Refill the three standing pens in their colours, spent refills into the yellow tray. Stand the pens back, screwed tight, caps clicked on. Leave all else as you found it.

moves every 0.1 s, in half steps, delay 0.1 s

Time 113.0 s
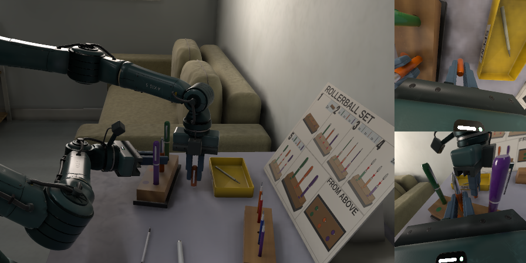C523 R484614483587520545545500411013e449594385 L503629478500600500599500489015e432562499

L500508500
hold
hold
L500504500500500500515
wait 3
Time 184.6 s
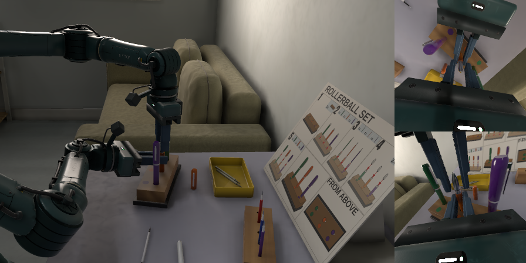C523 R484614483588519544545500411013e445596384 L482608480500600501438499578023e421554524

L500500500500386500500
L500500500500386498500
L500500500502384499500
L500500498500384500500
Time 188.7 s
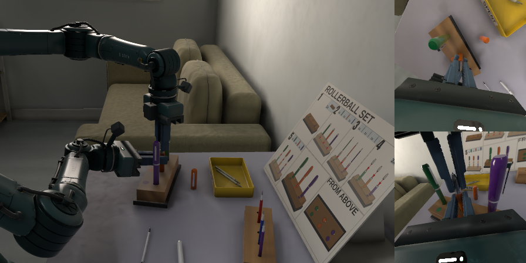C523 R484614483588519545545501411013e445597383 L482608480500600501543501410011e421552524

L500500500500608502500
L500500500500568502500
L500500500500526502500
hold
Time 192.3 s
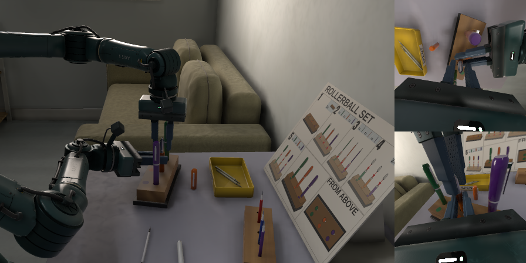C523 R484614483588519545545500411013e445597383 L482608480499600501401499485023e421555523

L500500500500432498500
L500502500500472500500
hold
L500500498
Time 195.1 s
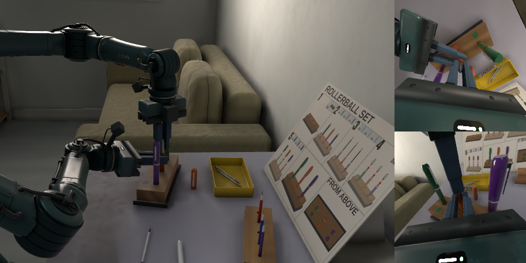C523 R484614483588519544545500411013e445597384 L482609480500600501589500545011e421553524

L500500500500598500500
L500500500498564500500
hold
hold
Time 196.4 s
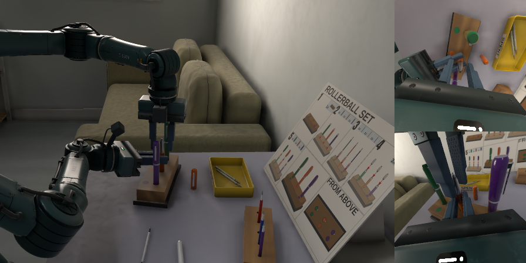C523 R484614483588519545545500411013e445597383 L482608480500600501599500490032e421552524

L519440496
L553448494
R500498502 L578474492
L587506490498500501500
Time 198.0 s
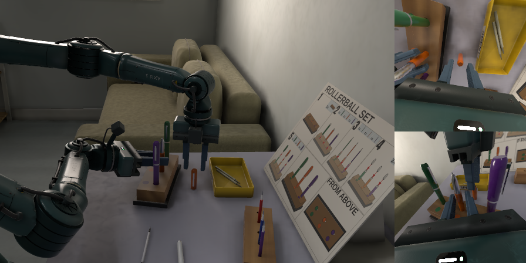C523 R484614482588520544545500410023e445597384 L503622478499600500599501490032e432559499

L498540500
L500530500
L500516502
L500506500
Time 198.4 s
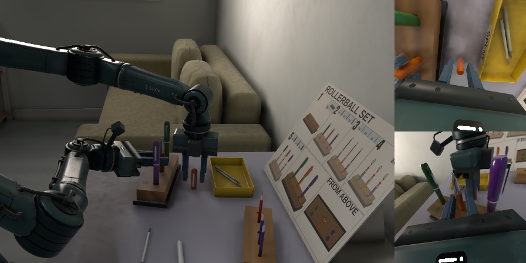C523 R484614482588520544545500410023e445597384 L503630478499600500599501490032e432562497

hold
L500500500502500500468
hold
hold
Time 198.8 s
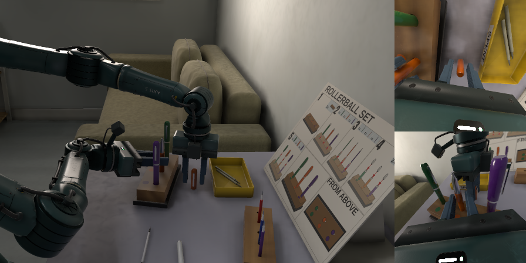C523 R484614482588520544545500410023e445597384 L503630478499600501599501490026e432562497

hold
hold
hold
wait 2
L500468500
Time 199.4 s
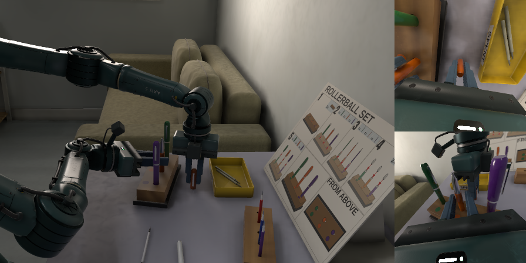C523 R484614482588520544545500410023e445597384 L503630478499600501599501490015e432562497

L502434500
L502404500
L500392498
L496384499
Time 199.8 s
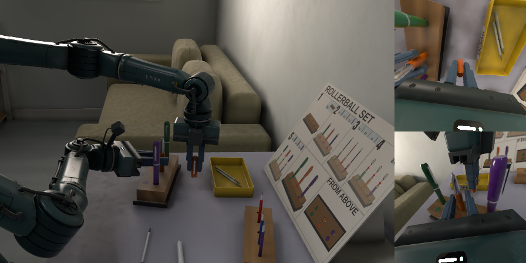C523 R484614482588520544545500410023e445597384 L503615478500600501599500490015e432553501

L489386502
L460404503
L431426506
L409458511
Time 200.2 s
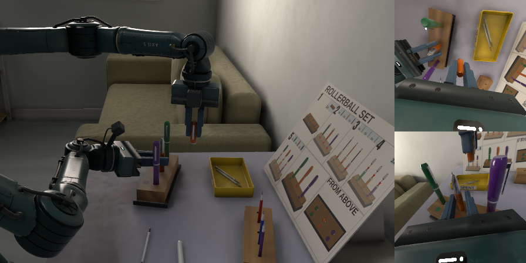C523 R484614482588520544545500410023e445597383 L498593478500600501599500490015e429544511

L409488511
L438516508
L473530502
L492526498
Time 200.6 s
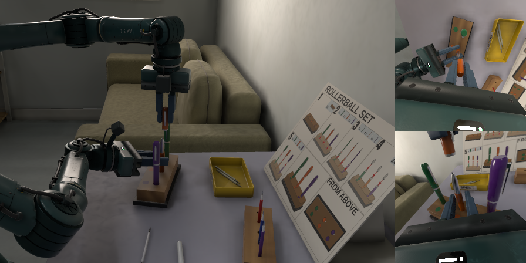C523 R484614482588520544545500411023e445597384 L483591480500600501599500490015e422545523

L498512500500500500500
hold
hold
hold
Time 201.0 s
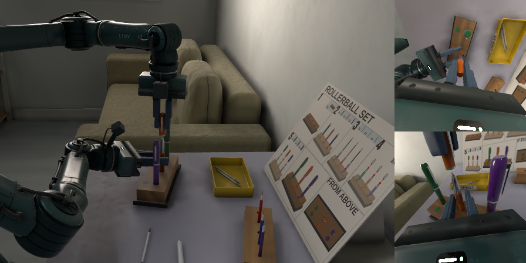C523 R484614482588520544545500410023e445597384 L482594480499600501599501490015e422546523

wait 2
L500508500
L500516500
L500520500
L500520500
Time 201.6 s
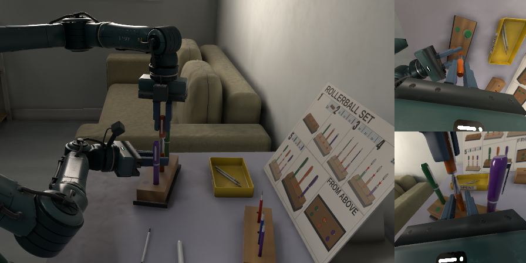C523 R484614482588520544545500410023e445597384 L482596480499600501599501490015e422547523

L500520500
L500518500
L500510500
hold
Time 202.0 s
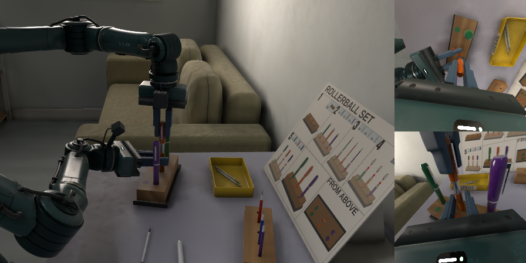C523 R484614482588520544545500410023e445597384 L482600480499600501599501490015e422549523

hold
L500516500
L500532502
L498540501
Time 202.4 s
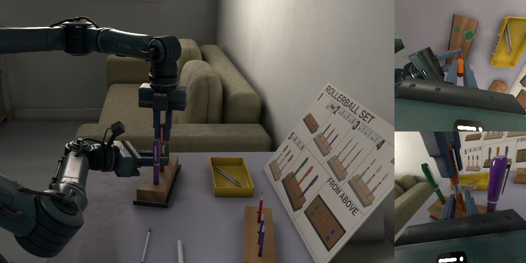C523 R484614482588520544545500410023e445597384 L482603480499600501599501490015e422550524

L498534501
L498528501
L498532501
L498534501500500502500
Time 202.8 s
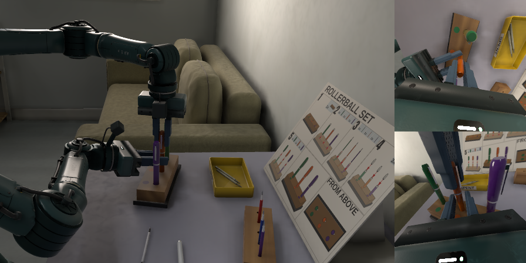C523 R484614482588519544545500410023e445597384 L482606480500600501599500490015e421552524

hold
hold
hold
R502502500500500500477 L500510502
L500502502
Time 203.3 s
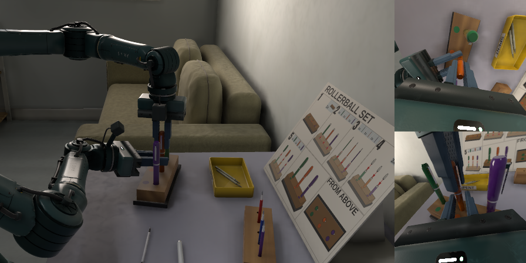C523 R484614482588519544545500410022e445597384 L482607480500600500599500490015e421552524

L500500502
R500500498500500500500 L500500502
L500496500
L500494500
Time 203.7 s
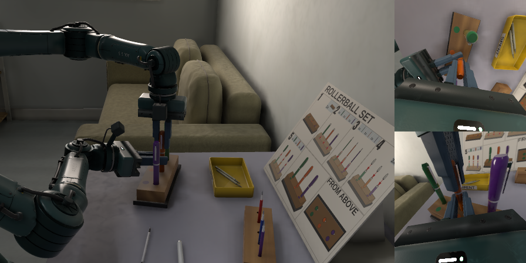C523 R484614483588519544545500411013e445597383 L482607480500600500599500490015e421552524

hold
hold
hold
R500502498498500500519 L500500500502500500519
L500502500
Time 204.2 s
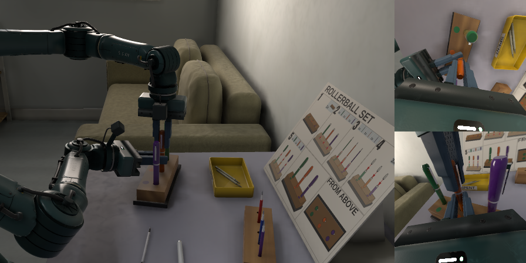C523 R484614483587519544545501411013e445597383 L482607480500600500599500490015e421552524

hold
R496500499 L500498500
R481496491 L500480500
R461492480 L500458498
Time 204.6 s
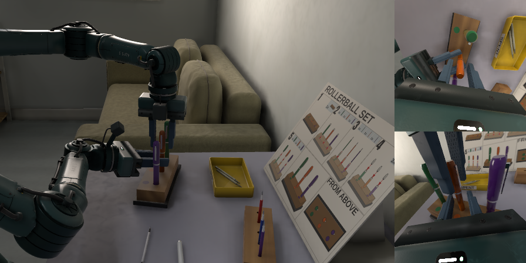C523 R482614482588519544545500411032e445597383 L482605480500600501599500490034e421551524

R447488463 L499440487
R442488449 L497436470
R461492431 L495454445
R479500423 L492478428
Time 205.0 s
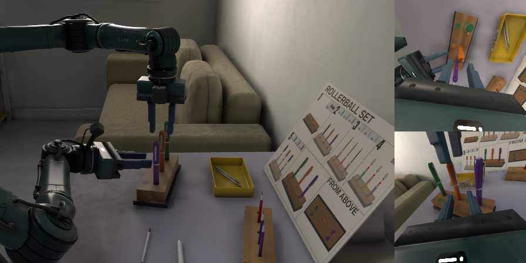C523 R472611471587520544545500411032e444600374 L482594474500600501600500490034e424546521

R493502435 L493494437
R496500456 L494498455
R499500479 L497500479
L499500494
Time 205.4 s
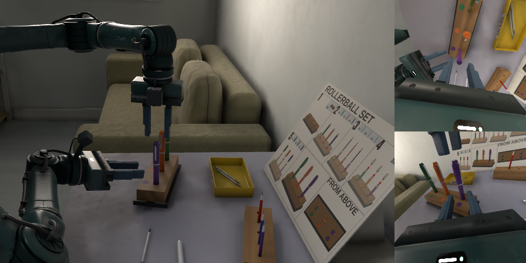C523 R471612461588519544545500411032e445599364 L480593464500600501599500490034e427545515

hold
hold
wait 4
R515504508 L500518500
R531506516e508488510 L500534500
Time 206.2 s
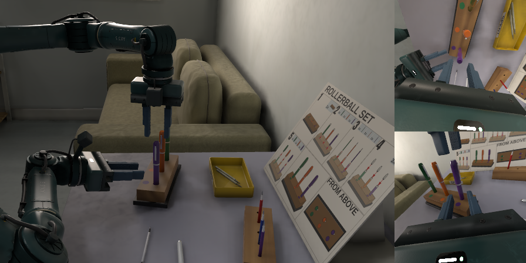C523 R471612461588519544545500411032e445599365 L481593464500600501599500490034e427546515

R540508520e511486513 L500544500
R541508518 L500544500
R537508517 L500540500
R529506515 L500532500
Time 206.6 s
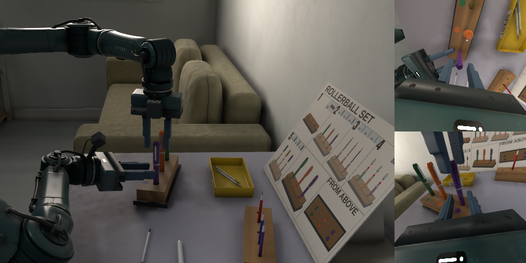C523 R479613465588519544545500411032e447597367 L480602463500600501599500490034e426550516

R517504508 L500518500
hold
R500500500
R500500500500500500468 L500500500500500500466
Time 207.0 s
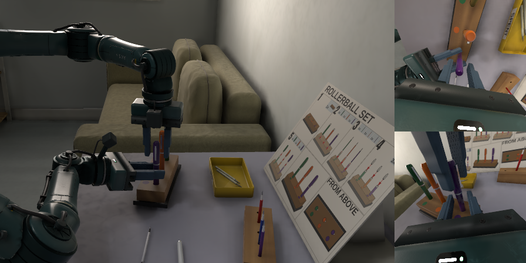C523 R482614467588519544545500411032e447597368 L480605464500600501599500490034e426551516

hold
hold
hold
hold
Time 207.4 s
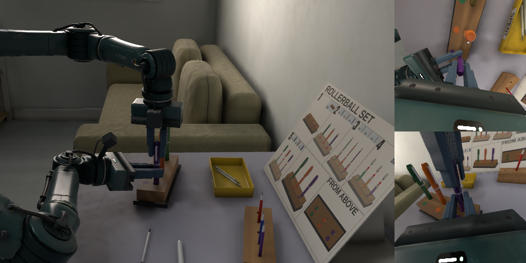C523 R482614467588519544545500411014e447597368 L480605464500600501599500490015e426551516

hold
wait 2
L500484500
L500468500
L500454498
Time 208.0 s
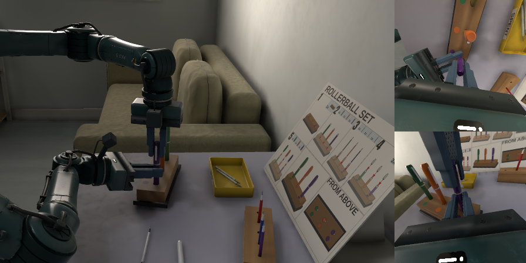C523 R482613467588519545545501411013e447597368 L480604464500600501599500490015e426550516

L500446498
L500436500
L506424499
L538446495
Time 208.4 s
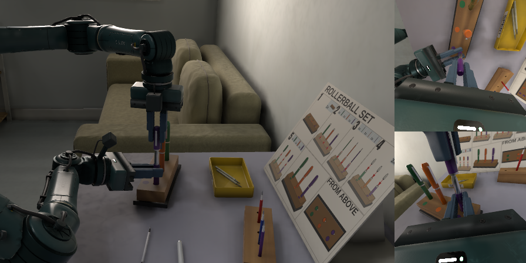C523 R482614467588519544545500411013e447597368 L481591464500600501599500490015e427543515

L572484491500500502500
L591520491
L591540491
L576568493
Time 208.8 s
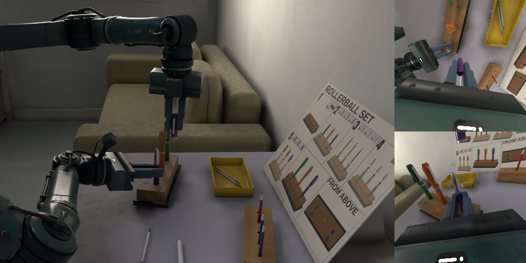C523 R482614467588519544545500411013e447597368 L495589462499600500599502490014e433543498

L555590495
L532608497
L512614501
L503614503
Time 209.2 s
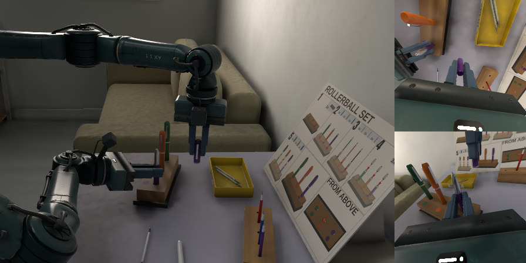C523 R482614467588519544545500411013e447597368 L505607461499600501600501490014e435552487

L500604500
L500580500
L500552500
L500528502
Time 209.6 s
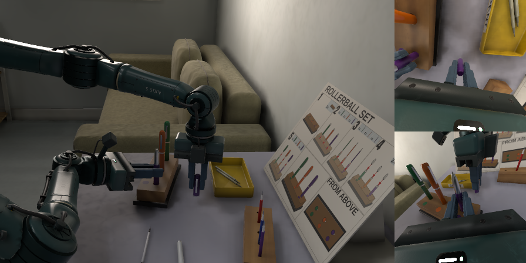C523 R482614467588519544545500411013e447597368 L505627461500600501599500490014e434561482

L500518500
L500510500
hold
hold
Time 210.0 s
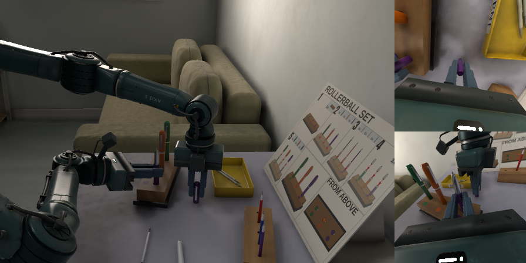C523 R482614467588519544545500411013e447597368 L505629461500600501599500490014e434562481

L500506500498500501515
hold
L500506500500500500500
L500502500
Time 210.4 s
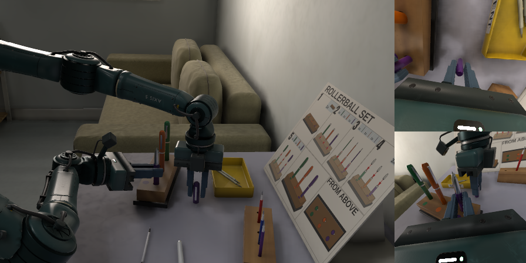C523 R482614467588519544545500411013e447597368 L505630461499600500599501490028e434562481

L500488500
L500462500
L502432500
L502408499
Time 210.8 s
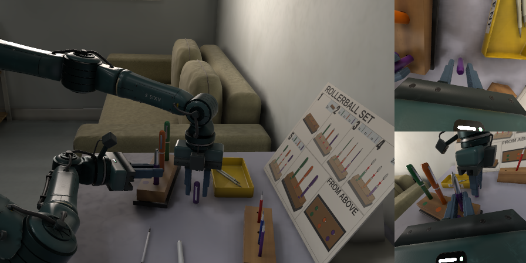C523 R482614467588519544545500411013e447597368 L505625461500600501599500490029e434559484

L499396498
L490392500
L477402503
L452428505
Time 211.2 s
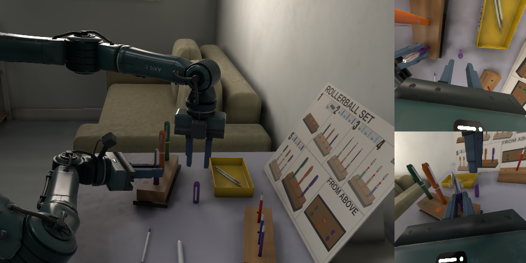C523 R482614467588519544545500411013e447597368 L504603461500600501599500490029e434548492

L430454508
L411478512
L403496512
L426532509
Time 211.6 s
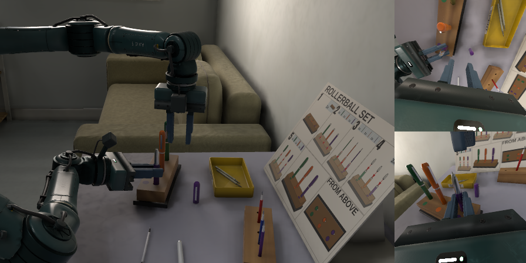C523 R482614467588519544545500411013e447597368 L488595463500600501599500490029e428546512

L460564503
L486570499
L496552499
L500528500
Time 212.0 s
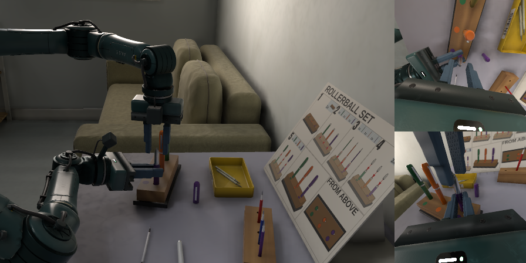C523 R482614467588519544545500411013e447597368 L480606463499600500599501490029e426552516

hold
hold
L500500500500500500470
hold
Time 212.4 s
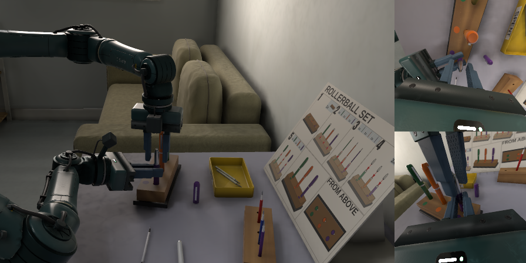C523 R482614467588519544545500411013e447597368 L480608464499600500599501490028e426553516

hold
hold
hold
hold
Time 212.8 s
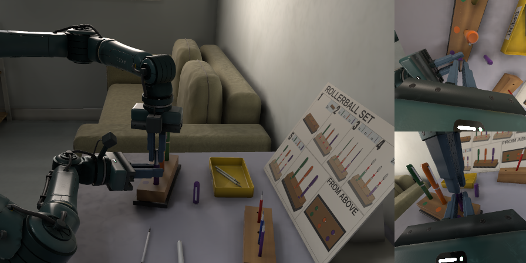C523 R482614467588519544545500411013e447597368 L480608464499600500599501490011e426553516

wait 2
L502500500500456498500
L502500500500410498500
L502500500500390498500
L500500500502388500500
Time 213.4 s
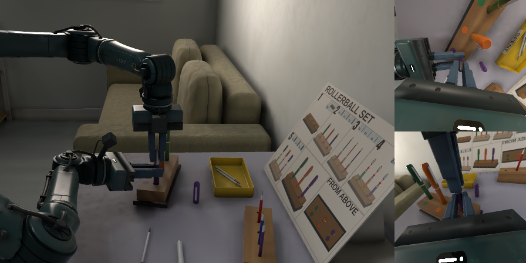C523 R482614467588519544545500411013e447597368 L480608464500600500592500540011e426553516

L500500500502388500500
L500500500502388499500
L500500500502388499500
L498500500500388498500
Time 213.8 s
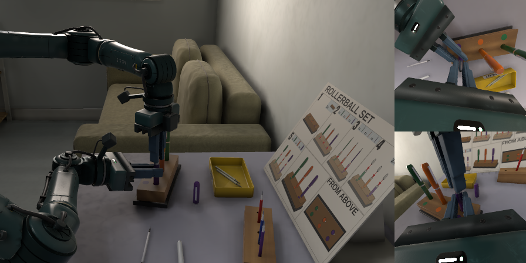C523 R482614467588519544545500411013e447597368 L481608464499600500534500594011e426554515

L498500500500388498500
L499500498502390499500
L500500498502390500500
L500500498500388500500
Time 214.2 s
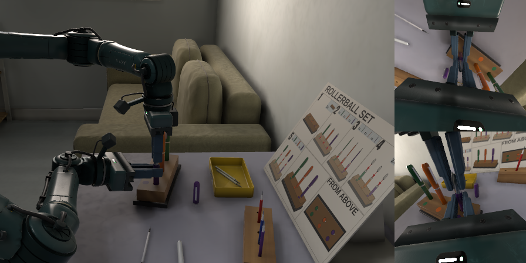C523 R482614467588519544545501411013e447597368 L480608464500600501455499589011e426555516

L500500498500388498500
L500500498502388499500
L500500498502388500500
L501500496500388500500
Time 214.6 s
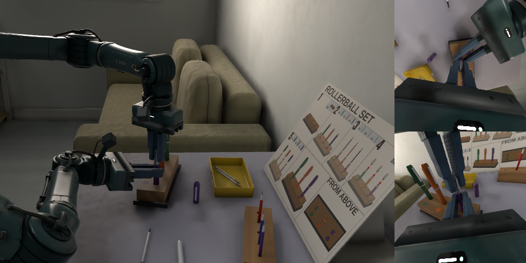C523 R482614467588519544545501411013e447597368 L480608464499600501404499528011e426556515

L501500496500388498500e500498500
L501500496500396498500
L501500496500434500500
L503500497500474500500
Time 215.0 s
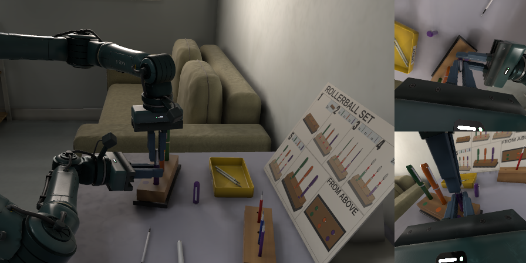C523 R482614467588519544545501411013e447597368 L480608464499600501408499461011e426556515

hold
hold
L503500497499502498512
hold
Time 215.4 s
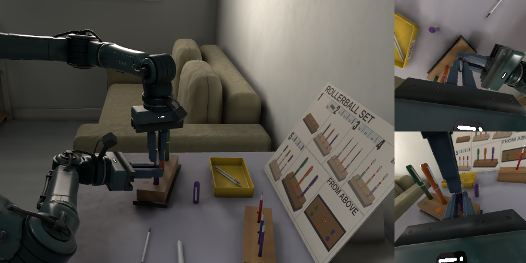C523 R482614467587520544545500411013e447597368 L480608464500600501409500459017e426556515

R500500500 L500500500
hold
L500500500500508500500
L500500500500546500500
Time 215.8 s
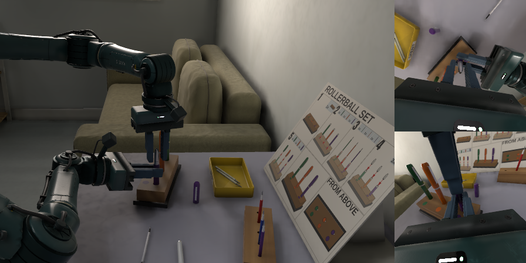C523 R482614467588519544545500411013e447597368 L480608464500600500408500461023e426556516

L500500500500588502500
L500500500500610502500
L500500500500616500500
L500500500500616500500
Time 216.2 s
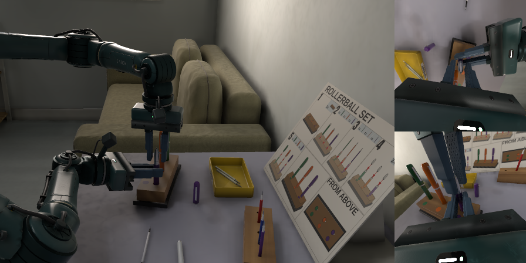C523 R482614467588519544545500411013e447597368 L480608464499600501405499532023e426555515

L500500500500614500500
L500500500500614500500
L500500500498616501500
L500500500500616502500
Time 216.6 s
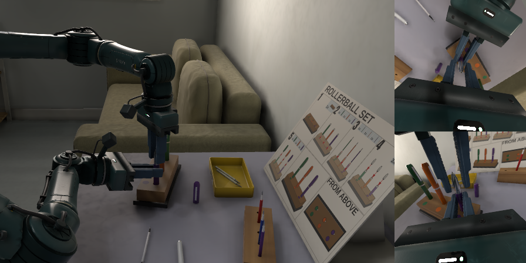C523 R482614467588519544545500411013e447597368 L480608464500600501460499592023e426554516

L500500500500616500500
L500500500500614500500
L500500500500614502500
L500500500498616501500
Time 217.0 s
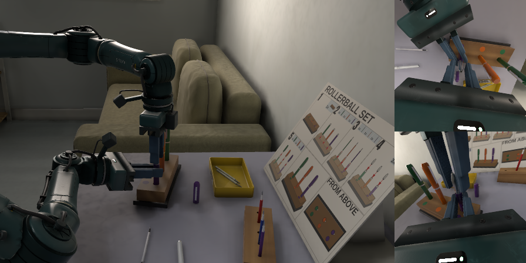C523 R482614467588519544545500411013e447597368 L480608464500600501541499591023e426553515

L500500500498616501500
L500500500500614500500
L502500499500614500500
L500500500500616500500
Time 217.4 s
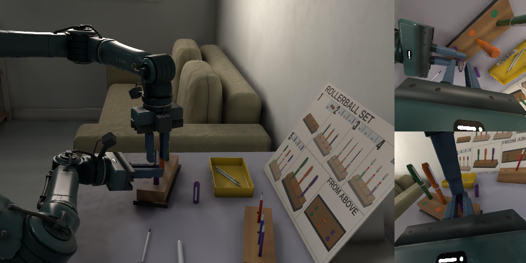C523 R482614467588519544545500411013e447597368 L480608464500600501595500531023e426553515

L500500500500616502500
L500500500500616502500
L500500500498614501500
L500500500498614501500
